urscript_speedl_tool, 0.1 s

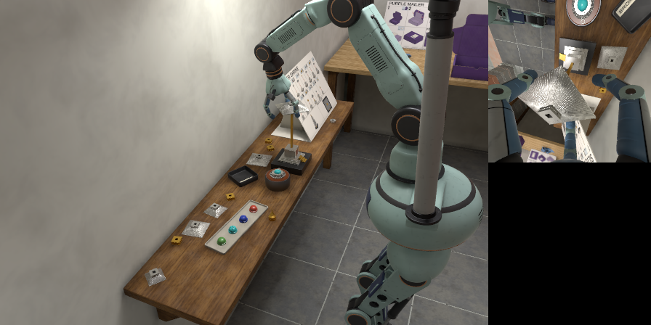R 114 714 1453, 23 97 6, -66 11 74, 99, tips 0 -63 146, 41 24 147, -53 33 147. Base. Camera 961, -3 54 84, 100 5 0

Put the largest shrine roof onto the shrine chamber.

speedl(in_tool([-0.016, 0.018, -0.001, 0.14, 0.07, 0.66]), a=5)
rq_move(98)
set_thumb([0.000, -0.019, -0.001])
set_index([0.020, 0.012, 0.000])
set_middle([-0.021, 0.013, -0.001])
set_base([0.000, 0.000, 0.00])
